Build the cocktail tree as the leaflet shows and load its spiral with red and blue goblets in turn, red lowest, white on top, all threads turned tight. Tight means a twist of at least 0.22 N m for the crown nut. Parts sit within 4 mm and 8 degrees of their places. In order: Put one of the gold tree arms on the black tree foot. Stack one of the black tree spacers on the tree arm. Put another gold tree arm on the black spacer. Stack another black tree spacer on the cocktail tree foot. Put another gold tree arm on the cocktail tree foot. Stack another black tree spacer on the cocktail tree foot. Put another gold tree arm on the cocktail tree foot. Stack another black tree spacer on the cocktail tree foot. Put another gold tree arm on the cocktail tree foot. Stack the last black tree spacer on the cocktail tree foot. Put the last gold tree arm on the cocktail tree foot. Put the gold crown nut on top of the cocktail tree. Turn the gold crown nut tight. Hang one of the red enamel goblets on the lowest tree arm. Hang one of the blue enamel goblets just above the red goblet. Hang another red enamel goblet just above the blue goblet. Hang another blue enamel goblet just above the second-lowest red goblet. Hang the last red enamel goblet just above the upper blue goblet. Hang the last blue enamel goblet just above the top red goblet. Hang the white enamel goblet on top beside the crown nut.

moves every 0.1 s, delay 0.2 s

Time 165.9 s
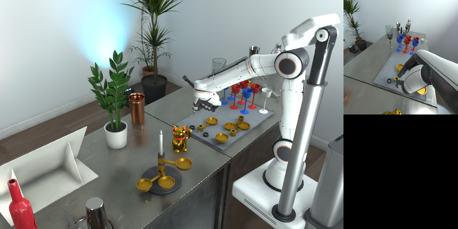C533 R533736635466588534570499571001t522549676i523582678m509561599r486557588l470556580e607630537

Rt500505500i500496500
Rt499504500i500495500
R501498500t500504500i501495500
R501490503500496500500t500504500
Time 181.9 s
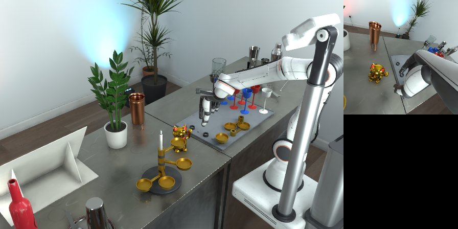C533 R539736612484599497490501599026t521534676i521600678m509562605r486557594l470555585e629630521

R511536543503505492500
R507539536502504494500
R504539525502502496500
R502535514
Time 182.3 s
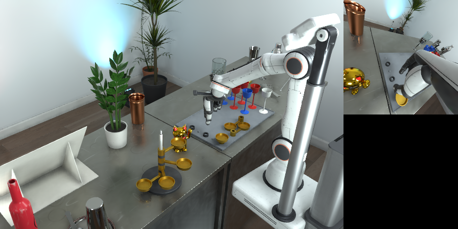C533 R546752635497600498497502600026t521534676i521600678m509562605r486557594l470555585e609631541

R501529506
R500522502
R500512500
hold
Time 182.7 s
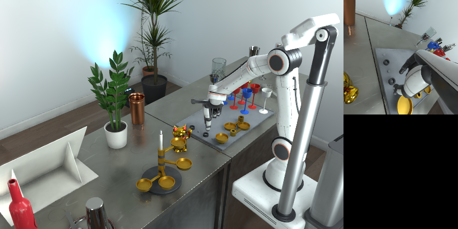C533 R547765641500600499498501600026t521534676i521600678m509562605r486557594l470555585e603633548

hold
hold
hold
hold
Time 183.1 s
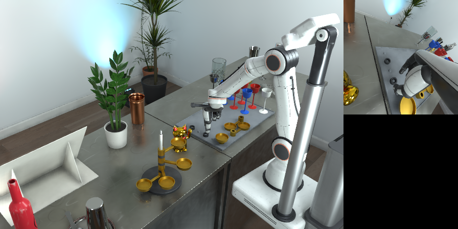C533 R547768641500600500498500600026t521534676i521600678m509562605r486557594l470555585e602634550

hold
R500499499
hold
hold
hold
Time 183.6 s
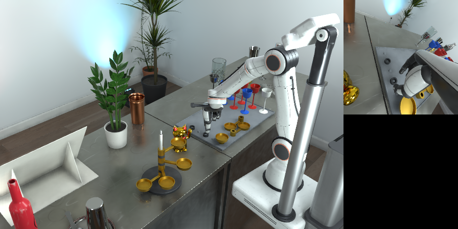C533 R547768641500600500498500600026t521534676i521600678m509562605r486557594l470555585e602634550

R501507500501500500500
R500515500502500500500
R500518500
R500516500501500500500t500502500i500497500
R501512499t500504500i500494500
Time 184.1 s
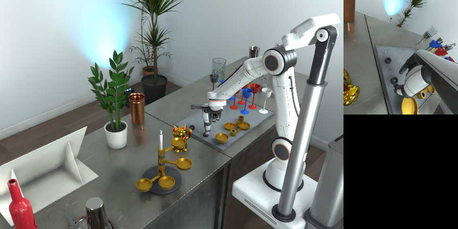C533 R547771641500600501498499600026t521534676i521600678m509562605r486557594l470555585e600634552

R501509499
R501504499t500503501i500494500
Rt500503500i500494500
R501501499t500504500i500494500
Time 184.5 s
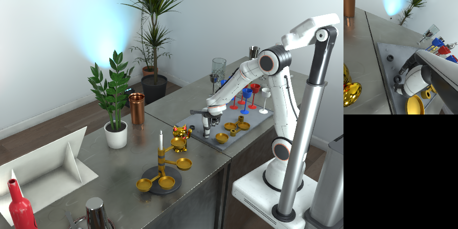C533 R546777641500600502498498600020t521537676i521595678m509562605r486557594l470555585e597636555

Rt500505500i500494500
Ri501493500
Rt500503499i501495499
Rt501511497i502488496m500500497r500500497l501500497
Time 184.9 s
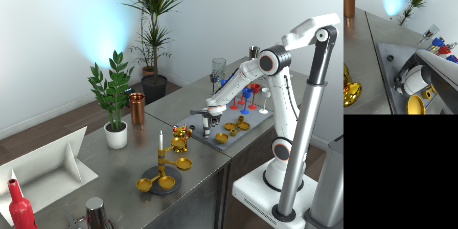C533 R546777641500600502498498600015t521539677i521590679m509562605r486557594l470555585e597636555

Rt502519494i503481493m500499495r500500496l501501496
Rt502522494i503480493m500500495r500500496
Rt502523494i503480493m500500495r500500496l501501496
R501499500t502522494m500500495r500500496
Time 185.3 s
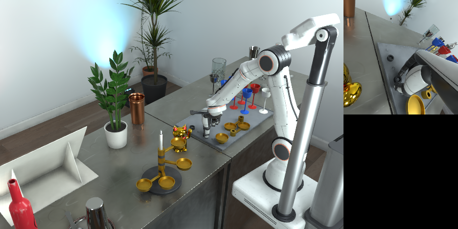C533 R546777641500600502498498600013t521540676i522587678m509562602r486557591l470556583e597636555

R501493500r500500496l501501497
R501484498t502522494m500500496r500501496l500501497
R500475492t502516496i502486496m500500496r500501496l500501497
R500469485t501510498i501491498m500500496r500501496l500501497
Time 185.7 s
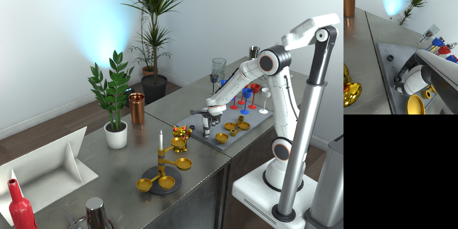C533 R546775641500600502498498600012t521541676i522587678m510562596r486557586l470557578e598635553

R498466473t501512497i501490497m500500496r499501496l500501497
R496466463t502514497i502487496m500501497l500501497
R493466455499501499500t502516496i503485495r499502498
R490466452499501499500t502518495i503483494m499502498
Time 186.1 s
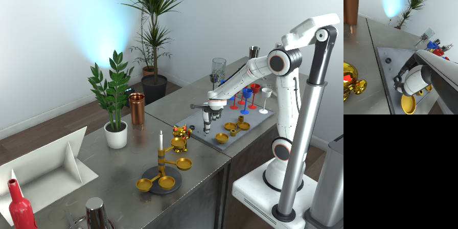C533 R546764635499600503499497600013t521541676i522588678m510562592r486558582l470558574e605632544

R486468451t502520495i503481494r500502499l500500499
R484469452t502522494i503479493r500502499
R481469453
R478468454497500499500
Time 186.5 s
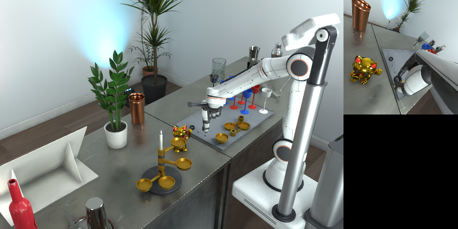C533 R542749615500600505500495600013t521541676i522587678m509564589r486560580l469559572e618629530

R475468455497501499500
R473468457
R472468458
R470469460498500499500
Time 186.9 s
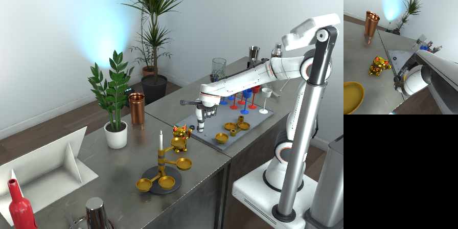C533 R532735595500600504501496600013t521541676i522587678m509564589r486561579l469559572e625629527

R467468461
R464468463498500500500
R462469465
R461470467498500500500
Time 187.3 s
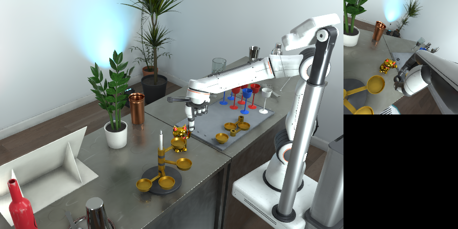C533 R519721577500600504502496600013t521541676i522587678m509564589r486561579l469559572e622629529

R461472469
R461476472
R464482477499500500500
R468490483
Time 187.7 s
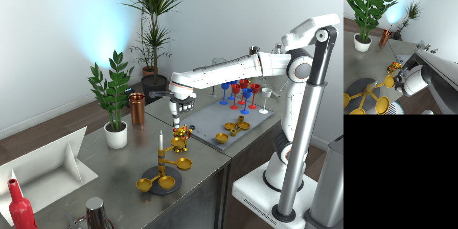C533 R503708562500600504503496600013t521541676i522587678m509564589r486561579l469559572e609630529

R477500489
R487508494499500501500
R495507497
hold
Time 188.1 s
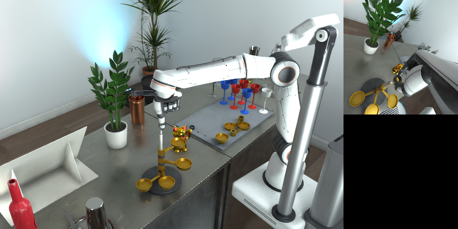C533 R489704554501600503503497600013t521541676i522587678m509564589r486561579l469559572e595633527

hold
Rt503516496i502485496
Rt503510498i501491498
R502500501498500501500t502510498
